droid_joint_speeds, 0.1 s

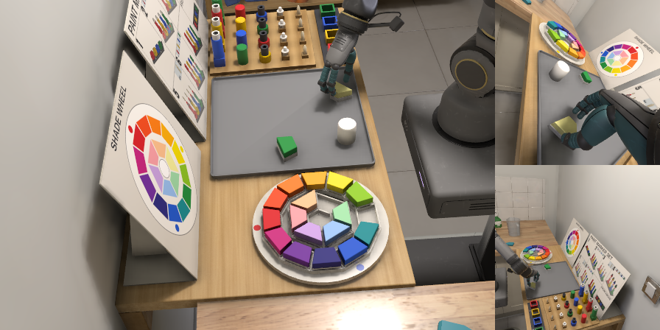R joints 47 -9 6 138 47 57 -113, 322 -80 42, 0 0 -100, 72 70 0, 37, tips 12 15 104, 18 65 105, 4 65 105. Torso joints 538. Base. Camera 468 880 865, 5 -67 -74, -100 2 -8

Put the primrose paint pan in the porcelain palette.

[-0.01, 0.13, -0.01, 0.01, 0.05, -0.09, -0.12, 0.53, 0.000, 0.000, 0.000, 0.000, 0.000, 0.000, 0.000, 0.000, 0.000, 0.000, 0.000, 0.000, 0.00]
